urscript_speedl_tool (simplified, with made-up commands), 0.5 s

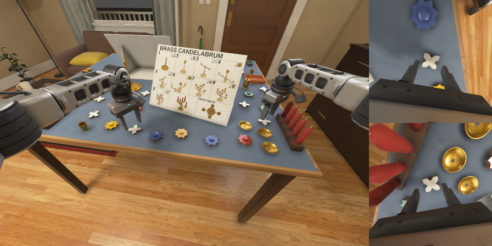R 375 400 496, 0 100 0, -85 0 -53, 55. L -220 401 439, 0 100 0, -66 0 -75, 55. Base. Camera 445, 0 67 74, 100 0 0

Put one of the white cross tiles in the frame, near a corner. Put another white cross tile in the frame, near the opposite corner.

right: speedl(in_tool([0.004, 0.006, 0.051, 0.00, 0.00, 0.00]), a=5)
right: rq_move(127)
left: speedl(in_tool([0.006, -0.001, 0.052, 0.00, 0.00, 0.00]), a=5)
left: rq_move(127)
set_base([0.000, 0.000, 0.000])
